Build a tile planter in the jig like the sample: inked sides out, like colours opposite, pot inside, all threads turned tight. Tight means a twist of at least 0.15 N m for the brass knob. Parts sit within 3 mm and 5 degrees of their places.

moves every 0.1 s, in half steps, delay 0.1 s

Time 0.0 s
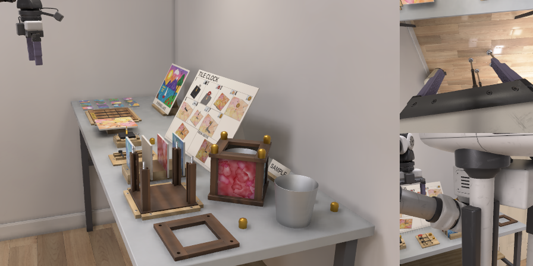C518 R367549594501600502550501414110e280511606

hold
B500499500
B501495500
B501489500
B502484500
B503479500
B504474499
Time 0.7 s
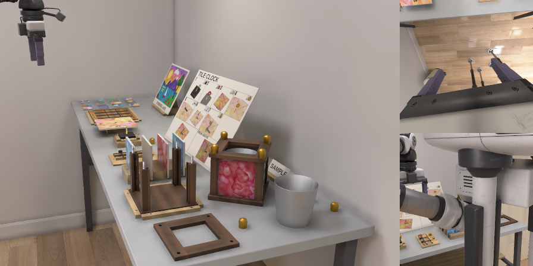C518 R370549592501600502550501414110e283511604

B504470499
B504466499
B505463500
B506461500
B506459500
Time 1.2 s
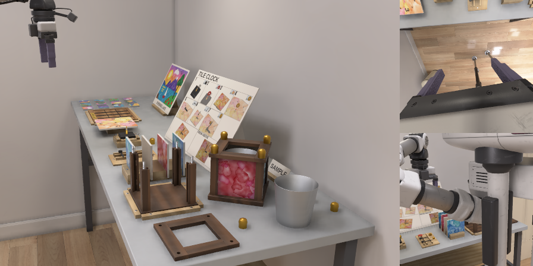C518 R383549581501600502550501413110e296511594

B506457499
B506455499
B506455499
B506456500
B505458500
